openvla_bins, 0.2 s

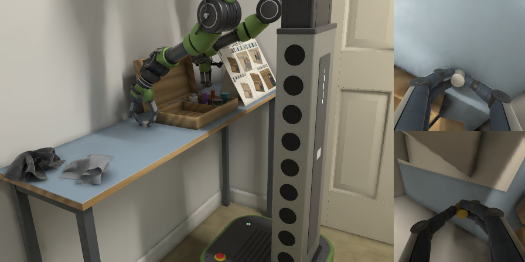R 56 -236 1766, 16 68 72, -23 73 -64, 8, tips 0 -12 144, 12 8 145, -12 16 146. L -201 -34 1410, 4 94 33, -100 2 7, 14, tips 0 16 144, 12 -16 146, -12 -15 147. Base. Camera 443, -4 -94 -33

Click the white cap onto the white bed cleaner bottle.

132 134 121 147 140 117 0 128 128 128 128 128 128 128 128 128 128 128 128 128 128 128 1 128 128 128 128 128 128 128 128 128 128 128 128
